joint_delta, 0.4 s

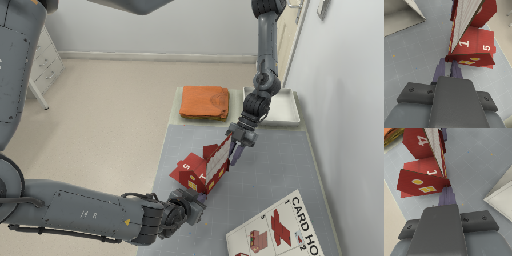R joints 25 53 -91 87 -15 14 16, 251 -174 88, 2 72 -69, 100 -3 0, 0. L joints 20 33 -80 84 -25 -3 13, 256 0 88, -2 -72 -70, -100 3 0, 18. Torso joints 653. Base. Camera 452 -460 781, -41 54 -73, 82 57 -4

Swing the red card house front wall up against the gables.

R501499500499499501500499 L499496500499501498500500 B500500500
